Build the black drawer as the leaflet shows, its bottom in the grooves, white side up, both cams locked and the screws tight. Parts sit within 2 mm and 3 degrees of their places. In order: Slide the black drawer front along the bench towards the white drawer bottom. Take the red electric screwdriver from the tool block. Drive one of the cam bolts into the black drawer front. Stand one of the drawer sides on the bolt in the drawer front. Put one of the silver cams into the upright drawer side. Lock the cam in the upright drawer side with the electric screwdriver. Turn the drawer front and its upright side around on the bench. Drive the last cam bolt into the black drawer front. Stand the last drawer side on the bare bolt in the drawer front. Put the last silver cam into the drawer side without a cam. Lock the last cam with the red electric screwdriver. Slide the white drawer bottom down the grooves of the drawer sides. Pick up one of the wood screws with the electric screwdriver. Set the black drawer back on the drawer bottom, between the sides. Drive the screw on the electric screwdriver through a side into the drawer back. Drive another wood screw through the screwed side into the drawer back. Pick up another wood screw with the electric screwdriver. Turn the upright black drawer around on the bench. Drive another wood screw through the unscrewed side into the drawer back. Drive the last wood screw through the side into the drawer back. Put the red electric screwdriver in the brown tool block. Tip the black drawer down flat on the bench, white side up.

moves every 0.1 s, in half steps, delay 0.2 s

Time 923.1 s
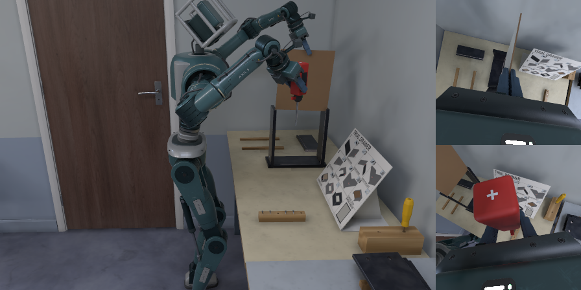C521 R567569578557571542559500419042e477576544 L601556707550587502503500400002e538534767

L501500502
L501500502
L500500500500498497500
L502500499
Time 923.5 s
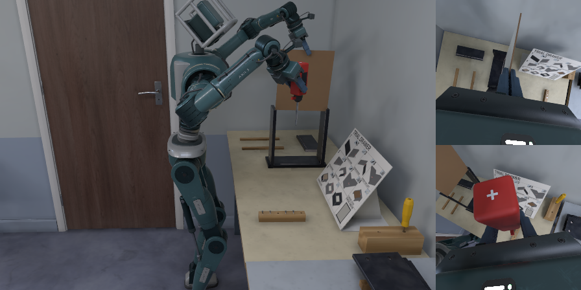C521 R567569578557571542559500419042e477576544 L601556707550586501502500400002e538534768

hold
L502500499
L501500502
L501502502
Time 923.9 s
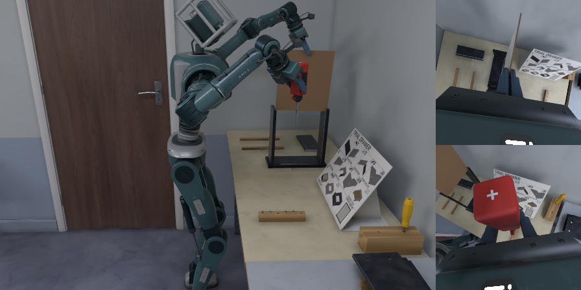C521 R567569578557571542559500419042e477576544 L601556707550586502503500400002e538534767

hold
hold
hold
L498502501
L497504500
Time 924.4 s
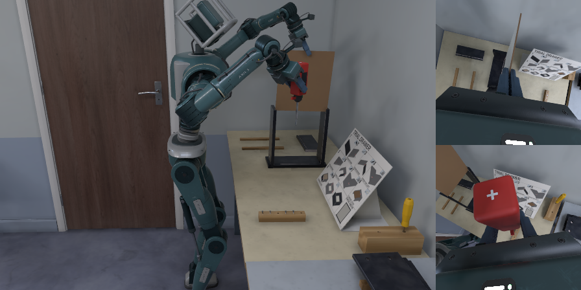C521 R567569578557571542559500419042e477576544 L601556707550586502503500400002e538534768

L496506501500500497500
L494508499502500496500
L494510499
L496514501500500497500
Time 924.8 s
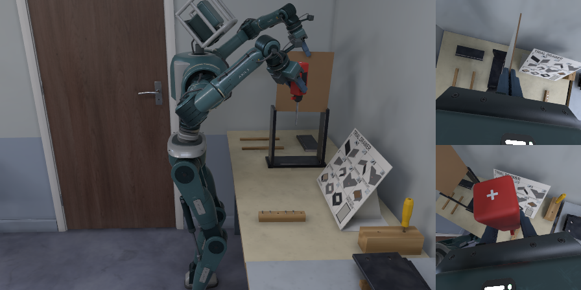C521 R567569578557571542559500419042e477576544 L601558707552586502503500400002e538535769

L497516502
L497518502
L497512500
hold
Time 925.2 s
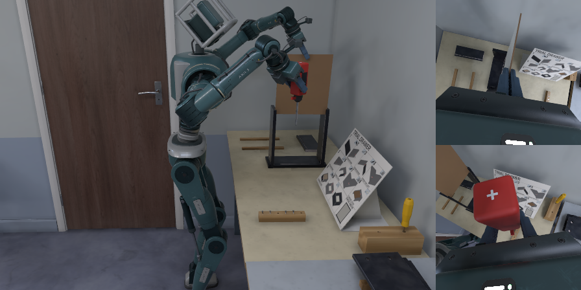C521 R567569578557571542559500419042e477576544 L600561707552585502503500400002e538536770

hold
L498498501
L498502501
L498522501
L497544502
